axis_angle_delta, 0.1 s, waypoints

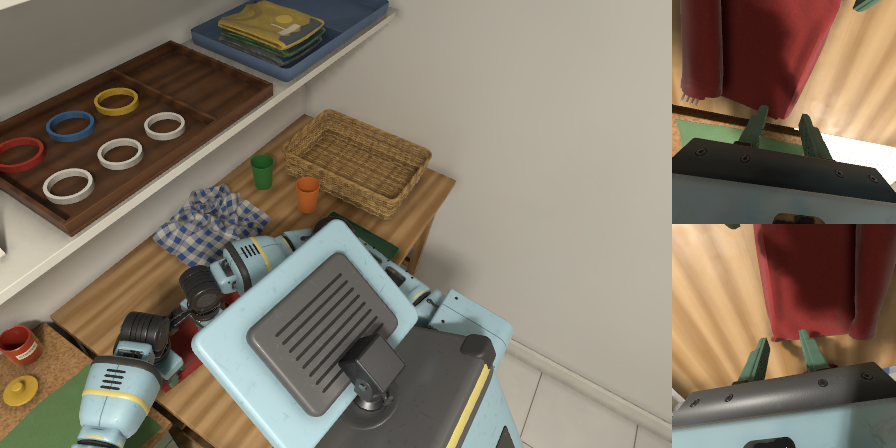R 567 -31 851, 3 0 -100, 100 -1 3, 42. L 580 101 850, 4 0 -100, -100 0 -4, 44. Base. Camera 74 288 1867, 33 -59 -74, -83 -56 7

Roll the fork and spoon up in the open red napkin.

right position: -0.2 0.2 -1.3
left position: -0.1 0.1 -1.3
base: 0.0 -0.1 0.0
